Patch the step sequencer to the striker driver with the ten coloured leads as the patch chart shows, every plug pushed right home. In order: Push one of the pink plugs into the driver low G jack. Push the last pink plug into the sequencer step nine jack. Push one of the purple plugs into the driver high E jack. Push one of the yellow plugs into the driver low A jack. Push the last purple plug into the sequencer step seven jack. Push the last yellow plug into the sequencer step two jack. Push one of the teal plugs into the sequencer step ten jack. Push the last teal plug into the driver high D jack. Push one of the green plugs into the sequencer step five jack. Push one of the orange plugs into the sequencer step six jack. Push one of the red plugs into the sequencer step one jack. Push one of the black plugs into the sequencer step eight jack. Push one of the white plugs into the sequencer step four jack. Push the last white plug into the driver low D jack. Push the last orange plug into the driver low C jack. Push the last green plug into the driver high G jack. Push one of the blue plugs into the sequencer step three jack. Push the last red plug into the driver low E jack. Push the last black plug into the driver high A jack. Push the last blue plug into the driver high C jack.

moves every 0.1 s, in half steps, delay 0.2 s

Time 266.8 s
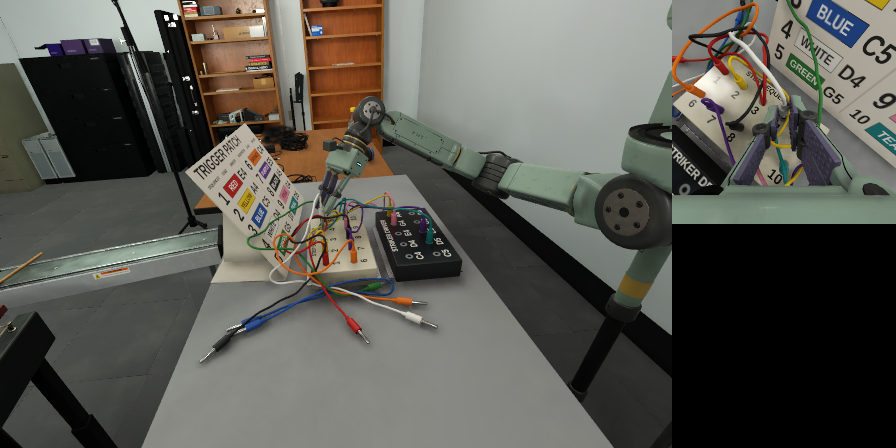C530 R489584425452577458433499575013e598577438

hold
hold
R501500502498500501500
R503504501496502502500
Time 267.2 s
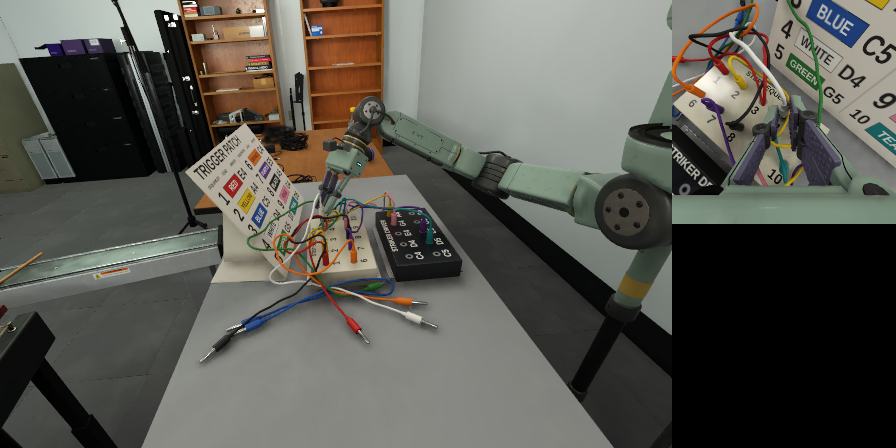C530 R489584425452577458433499575013e598577438

R503512501
R500522500
R500522500
R500516500501500497500
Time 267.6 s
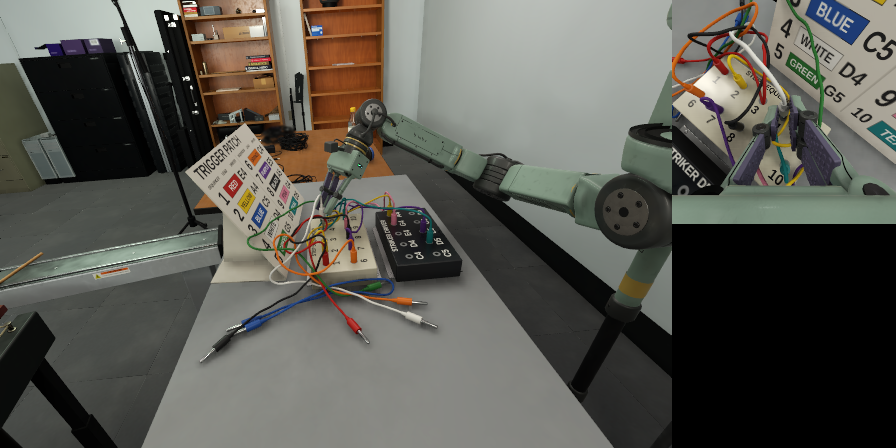C530 R490586425451576457434500575013e599579437

R500510500
R500510500503500497500
R500510500
R500510500503500497500
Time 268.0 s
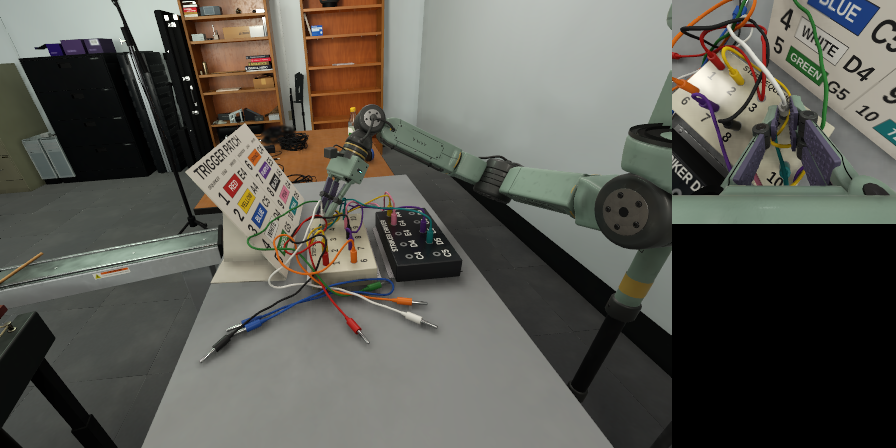C530 R489588425452577458434500575013e599580437

R501518502
R501524502
R501524502
R500528500
